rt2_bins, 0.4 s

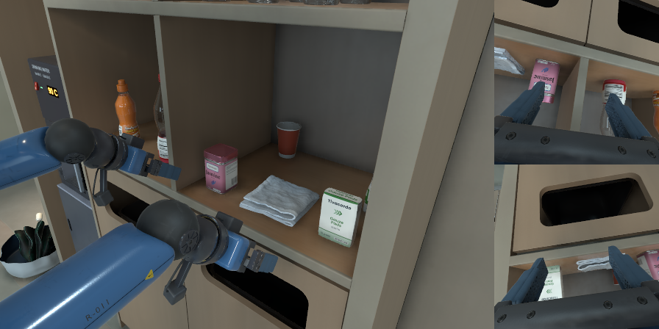R 414 -221 36, 74 -1 -67, 1 100 0, 94. L 475 64 92, 82 5 -58, -5 100 1, 94. Camera 28 -485 445, 74 50 -45, 57 -82 1

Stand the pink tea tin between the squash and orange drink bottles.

0 128 128 128 128 128 128 0 152 81 120 127 118 124 1
